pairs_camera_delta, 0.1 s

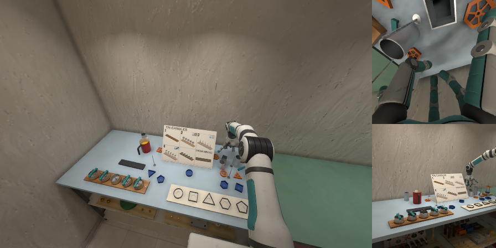R 383 197 1018, 26 72 64, 13 -69 72, 25, tips 0 -21 146, 113 -37 129, 12 17 146, -12 16 146, -113 -36 129. Base. Camera 1709, 0 -81 -59

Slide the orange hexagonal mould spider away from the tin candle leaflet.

position x=+0 y=+21 z=+25 rotation rx=+0.6 ry=+0.2 rz=-0.1 thumb thumb_x=+0 thumb_y=+0 thumb_z=+0 index index_x=-1 index_y=+1 index_z=+0 middle middle_x=+0 middle_y=+1 middle_z=+0 ring ring_x=+1 ring_y=-1 ring_z=+0 little little_x=+0 little_y=+0 little_z=+0 | base forward=+0 left=+0 turn_left=+0.0
